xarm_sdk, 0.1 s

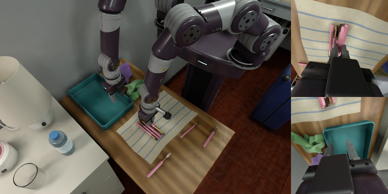R 435 -175 122, 0 0 -100, 100 1 0, 43. L 404 1 48, -1 0 -100, -100 0 1, 14. Base. Camera 706 275 790, -43 -42 -80, -68 73 -2
right.set_servo_cartesian([435.4, -174.5, 121.9, -179.9, 0.0, 90.4])
right.set_gripper_position(391)
left.set_servo_cartesian([403.7, 1.4, 47.6, 179.7, 0.1, -89.8])
left.set_gripper_position(130)
base.move(0.0, 0.0, 0.0)

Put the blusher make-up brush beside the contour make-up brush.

right.set_servo_cartesian([435.4, -174.8, 121.9, -179.9, -0.1, 90.4])
left.set_servo_cartesian([401.8, 1.9, 37.8, 179.7, 0.1, -89.8])
left.set_gripper_position(110)
base.move(0.2, 0.1, 0.0)
